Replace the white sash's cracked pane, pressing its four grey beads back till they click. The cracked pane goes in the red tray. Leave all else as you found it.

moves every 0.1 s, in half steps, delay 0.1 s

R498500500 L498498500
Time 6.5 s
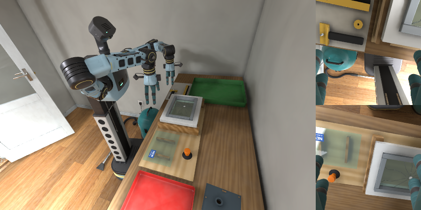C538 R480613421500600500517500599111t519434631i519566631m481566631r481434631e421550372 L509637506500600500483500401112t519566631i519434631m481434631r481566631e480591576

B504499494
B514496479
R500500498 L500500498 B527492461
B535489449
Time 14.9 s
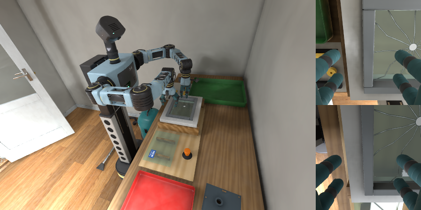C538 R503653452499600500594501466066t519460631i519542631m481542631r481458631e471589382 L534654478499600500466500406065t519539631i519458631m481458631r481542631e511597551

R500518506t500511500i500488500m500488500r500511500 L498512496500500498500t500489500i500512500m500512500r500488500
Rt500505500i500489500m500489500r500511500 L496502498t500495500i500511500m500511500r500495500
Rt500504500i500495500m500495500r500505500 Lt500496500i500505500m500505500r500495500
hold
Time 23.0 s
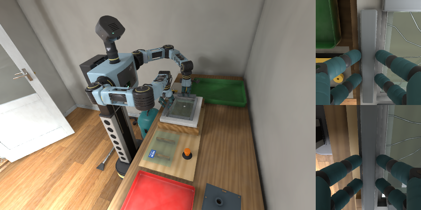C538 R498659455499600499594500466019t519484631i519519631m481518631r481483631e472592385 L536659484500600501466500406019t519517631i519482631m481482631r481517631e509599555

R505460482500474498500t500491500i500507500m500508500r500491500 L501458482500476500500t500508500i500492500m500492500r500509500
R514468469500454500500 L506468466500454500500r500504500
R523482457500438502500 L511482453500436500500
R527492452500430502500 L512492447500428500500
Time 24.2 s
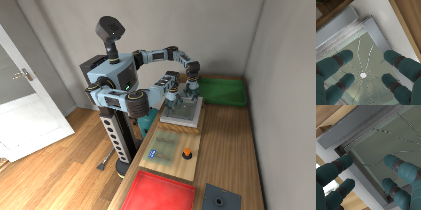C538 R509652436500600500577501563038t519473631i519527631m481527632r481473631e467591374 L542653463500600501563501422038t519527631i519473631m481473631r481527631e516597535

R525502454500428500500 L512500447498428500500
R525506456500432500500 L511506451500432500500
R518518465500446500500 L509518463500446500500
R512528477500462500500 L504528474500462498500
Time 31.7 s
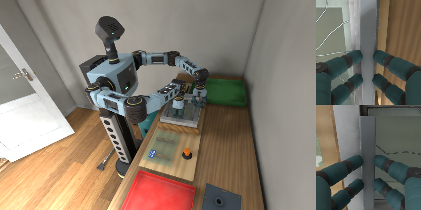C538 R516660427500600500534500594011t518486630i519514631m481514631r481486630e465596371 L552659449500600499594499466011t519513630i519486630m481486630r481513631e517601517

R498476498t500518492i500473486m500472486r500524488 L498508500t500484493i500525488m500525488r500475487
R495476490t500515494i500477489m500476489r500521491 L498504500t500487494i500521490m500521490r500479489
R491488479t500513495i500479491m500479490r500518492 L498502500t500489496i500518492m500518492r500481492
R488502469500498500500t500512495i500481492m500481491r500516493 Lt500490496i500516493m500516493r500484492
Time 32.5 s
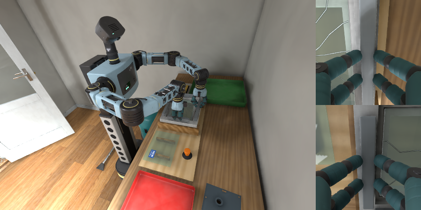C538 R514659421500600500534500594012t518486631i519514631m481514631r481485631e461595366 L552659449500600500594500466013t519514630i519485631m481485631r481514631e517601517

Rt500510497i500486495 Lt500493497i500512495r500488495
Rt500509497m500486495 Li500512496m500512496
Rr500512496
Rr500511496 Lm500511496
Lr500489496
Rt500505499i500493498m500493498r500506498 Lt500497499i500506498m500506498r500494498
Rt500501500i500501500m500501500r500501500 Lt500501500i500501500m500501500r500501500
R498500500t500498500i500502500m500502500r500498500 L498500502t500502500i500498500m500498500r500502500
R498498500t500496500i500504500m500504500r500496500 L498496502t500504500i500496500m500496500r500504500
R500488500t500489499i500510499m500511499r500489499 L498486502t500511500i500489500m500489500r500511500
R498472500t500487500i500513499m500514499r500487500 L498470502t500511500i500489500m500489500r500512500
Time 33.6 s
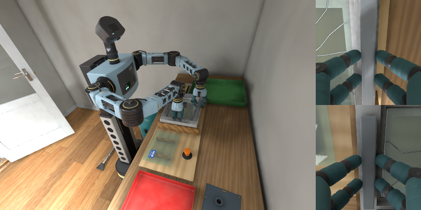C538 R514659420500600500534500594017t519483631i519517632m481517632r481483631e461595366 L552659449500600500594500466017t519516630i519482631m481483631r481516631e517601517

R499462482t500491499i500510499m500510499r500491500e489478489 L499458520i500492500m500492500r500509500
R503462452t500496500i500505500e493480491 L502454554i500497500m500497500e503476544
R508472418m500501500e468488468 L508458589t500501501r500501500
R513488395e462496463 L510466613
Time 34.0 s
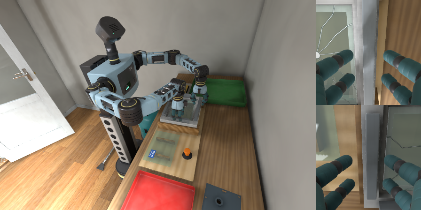C538 R514654418500600500534500594040t519472631i519528631m481528631r481473631e459593364 L552654452500600499594500466038t519527630i519473631m481473631r481527631e517598521

R514506381 L511476627
R514522379 L513480631
R512534381 L513482633
R512546383 L513482633
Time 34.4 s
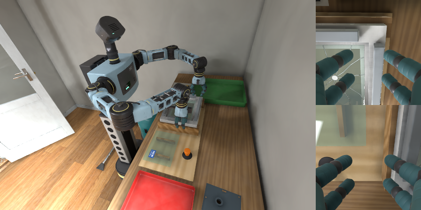C538 R517654399500600500534500594040t519472631i519528631m481529631r481472631e453593358 L554649471501600499594499466038t519527631i519473631m481473631r481527631e515595538

R512552389 L511482631
R511558395 L511482627
R510552408 L510484611
R507544430 L508488589
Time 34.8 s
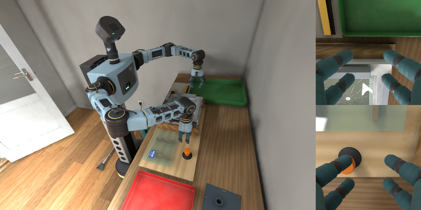C538 R520662380499600500534500594040t519472631i519528631m481529631r481472631e448597354 L557646493500600499594499466038t519527631i519473631m481473631r481527631e509595554

R503528454e498506500 L504492558
hold
L499498512502498500500
hold
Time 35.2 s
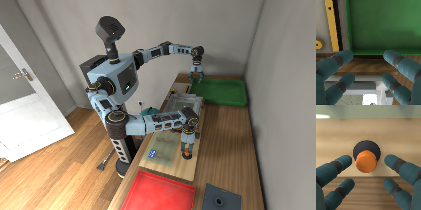C538 R521668370499600500534500594040t519472631i519528631m481529631r481472631e447599354 L558644505500600499594500465038t519527631i519473631m481473631r481527631e505595561

R498500500
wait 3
L496498500
R496498502 L494498500
hold
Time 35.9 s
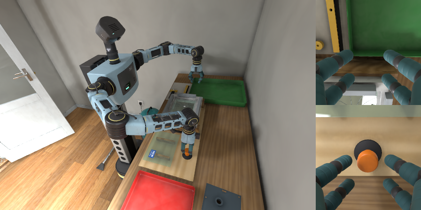C538 R521668370500600500534500594040t519472631i519528631m481529631r481472631e447599354 L558644506500600500594500466038t519527631i519473631m481473631r481527631e505595561

R496498502
hold
hold
R496512500t500505500i500495500m500495500r500504500
R496524500
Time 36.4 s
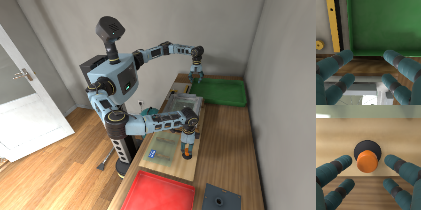C538 R521668370500600500534500594040t519472631i519528631m481529631r481472631e447599354 L557644506500600500594500466038t519527631i519473631m481473631r481527631e505595561

R494536500t500505500i500495500m500495500r500504500
R496538500t500505500i500495500m500495500r500504500
R496532500t500505500i500495500m500495500r500504500
R496522502500502498500t500505500i500495500m500495500r500504500
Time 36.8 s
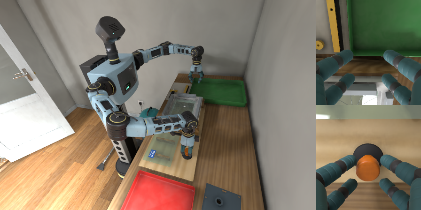C538 R520674370499600500534500594027t519478631i519522631m481523631r481477631e447601354 L557644506500600500594500466038t519527631i519473631m481473631r481527631e505595561

R496512500t500505500i500495500m500495500r500504500
Rt500505500i500495500m500495500r500504500
Rt500505500i500495500m500495500r500504500
Rt500505500i500495500m500495500r500504500
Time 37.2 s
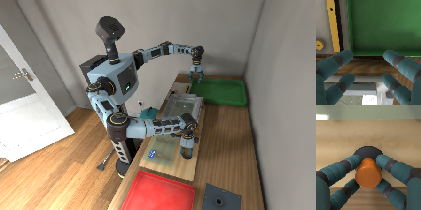C538 R520676370500600500534500594016t519484631i519517631m481517631r481481631e447602354 L557644506500600500594500466038t519527631i519473631m481473631r481527631e505595561

R498498502t500505500i500495500m500495500r500504500
Rt500499500i500500499m500501500r500504501
Ri500501500m500501500r500501501
R498496500t500507497i500490496m500490496r500507497
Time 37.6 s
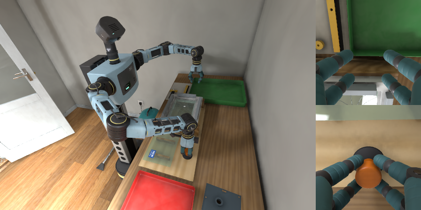C538 R520676370500600500535500594012t519486631i519515631m481515632r481485631e447602354 L557644506500600500594500466038t519527631i519473631m481473631r481527631e505595561

R498482500t500513495i500481493m500481492r500516493
R498462502t500513495i500481492m500481492r500516492
R499430512i500484493m500484493
R498406526r500514494e504462500 Le502502496
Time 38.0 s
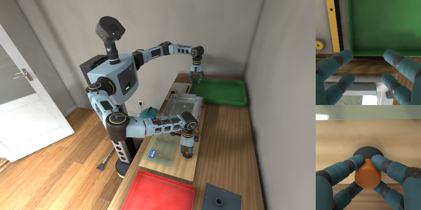C538 R520673371500600500534500594006t519489630i519511630m481511630r481488630e447601354 L557644506500600500594500466038t519527631i519473631m481473631r481527631e505595561

R502402556t499511495i500484493m500484493r500514494e514460507
R504412584t499513494i500482491m500482491r500516492e525460518
R507426609t499514494i500479490m500480490r500519491 Le502494494
R506436619t499515493i500478489m500479489r500520490
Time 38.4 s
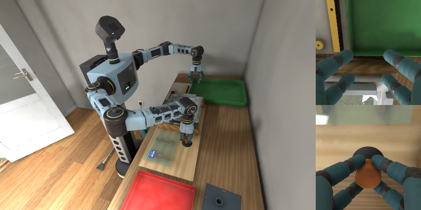C538 R521657380501600500535500594006t519489630i519511630m481511630r481488630e448595354 L557644506500600500594500466038t519527631i519473631m481473631r481527631e505595561

R505446625
R505456629
R505466631t499512495i500482491m500482491r500516492
R507476633t499510496i500484493m500484493r500514494
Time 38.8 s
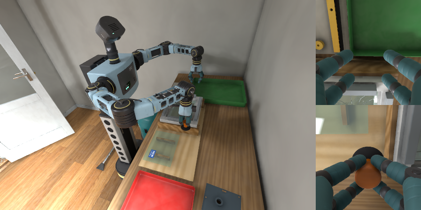C538 R522649401500600499535500594004t519490630i519511630m481511630r481488630e455591360 L557644506500600500594500466038t519527631i519473631m481473631r481527631e505594561

R507488633t499509496i500486493m500485493r500513494
R507496635i500484493m500484493r500514494e557496576
R505504635t499511495i500482491m500482491r500516492e553498580
R505510633t499513494i500480490m500479490r500519491e552504588
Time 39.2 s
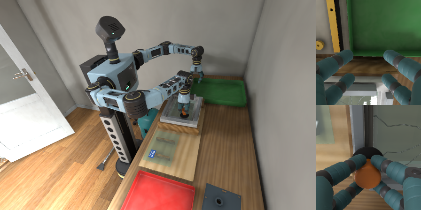C538 R524647424500600499535501594004t520490630i519511630m481511630r481488630e465590372 L557644506500600500594500466038t519527631i519473631m481473631r481527631e505594561

R505520629i500479489m500478489r500520490e548514591
R504530621e540514591
R503532596m500479489e529514576
R501524568e520514558
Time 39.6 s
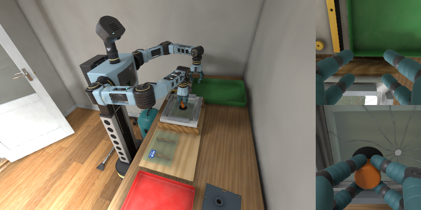C538 R524650446500600499535501594003t520491630i519510630m481511630r481488630e473591387 L557644506500600500594500466038t519527631i519473631m481473631r481527631e505594561

R499514538
hold
R498502502t499508496i500486493m500486493r500513494
hold
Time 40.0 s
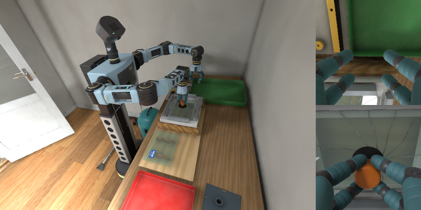C538 R525653453500600500535500594003t520491630i519510630m481511630r481488630e475592394 L557644506500600500594500466038t519527631i519473631m481473631r481527631e505594561

hold
hold
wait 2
R496498496
hold
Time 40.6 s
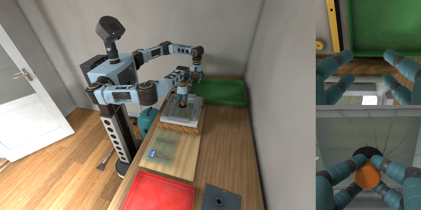C538 R525653453500600500535500594003t520491629i519510630m481511630r481487630e475592394 L557644506500600500594500466038t519527631i519473631m481473631r481527631e505594561

hold
hold
R498510500500500502500
R498522500502498504500
R496528500
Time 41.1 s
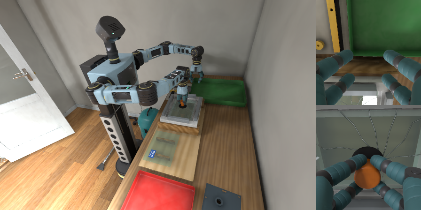C538 R525653452500600500535500594003t520491629i519510630m481511630r481487630e475593394 L557644506500600500594500466038t519527631i519473631m481473631r481527631e505594561

R496528500502500504500
R496524498
R498518500
R498510500
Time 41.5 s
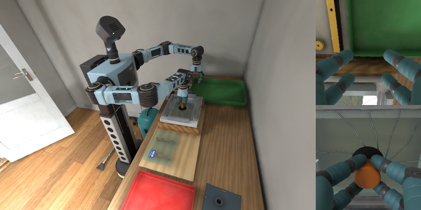C538 R525658452497600501534500594003t520491629i519510630m481511630r481487630e476596395 L558644506500600500594500466038t519527631i519473631m481473631r481527631e505594561

R498502500
R498492500t498510496i500484492m500484492r500516493
R498478500t498511495i500482491m500481491r500518492
R498454500t499510496i500484492m500484492r500516493
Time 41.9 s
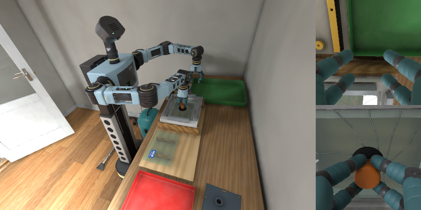C538 R525659452497600500534501594003t520490629i519510630m481510630r481487630e476596395 L557644506500600500594500466038t519527631i519473631m481473631r481527631e505594561

R496432498t499512495i500482491m500481491r500518492
R494428498t499513494i500480489m500479489r500520490
R494436500
R496458500e500476506
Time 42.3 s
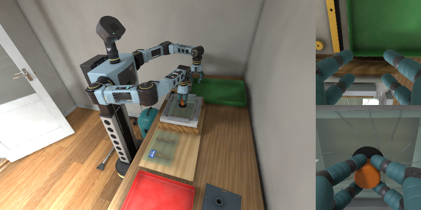C538 R525650452497600501534500594002t520491630i519510630m481510630r481487630e475592394 L558644506500600500594500466038t519527631i519473631m481473631r481527631e505594561

hold
hold
hold
hold
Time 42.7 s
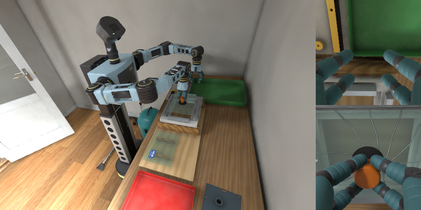C538 R525646453497600501534500594002t520491629i519510630m481510630r481487630e475589395 L558644506500600500594500466038t519527631i519473631m481473631r481527631e505594561

R491496481500504500500
R485496461500512500500
R473496426500522500500
R463496399500532498500
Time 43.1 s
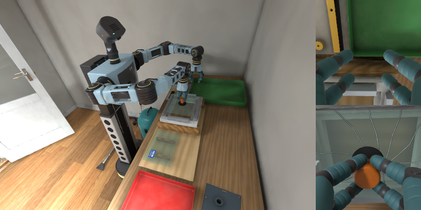C538 R524646449497600501538500593002t520491629i519510630m481510630r481487630e475589392 L558644506500600500594500466038t519527631i519473631m481473631r481527631e505594561

R456496379500538500500e449494394
R453496370500542500500
R451496368500542500500
R451496368498542500500
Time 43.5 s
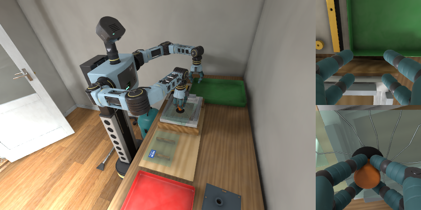C538 R518645429498600502557500582002t520491629i519510630m481510630r481487630e467589375 L557644506500600500594500466038t519527631i519473631m481473631r481527631e505595561

R451498366498542502500
R451498366498544502500e413498420
R451498364500544502500e413500430
R451498366500544502500e410502438
